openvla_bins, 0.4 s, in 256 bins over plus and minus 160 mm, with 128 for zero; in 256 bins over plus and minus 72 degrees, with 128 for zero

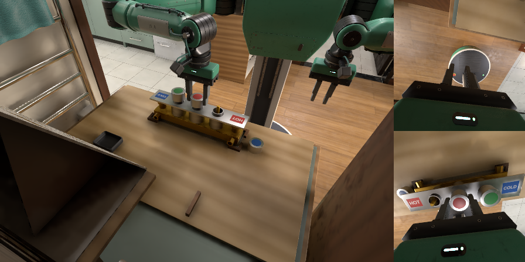R 2 -101 724, -1 73 69, -90 -31 31, 44. L 395 -106 747, -1 72 70, -90 -31 30, 26. Camera 560, 1 -72 -70

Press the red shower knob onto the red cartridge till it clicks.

128 126 127 128 128 128 127 128 128 128 128 128 128 61
